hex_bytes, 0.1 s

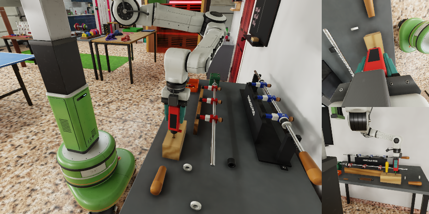R 55 379 568, 0 100 0, -95 0 31, 46. Base. Camera 1366, 0 50 86, 100 0 0

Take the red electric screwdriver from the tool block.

8007FE76E8008008009DB800800800
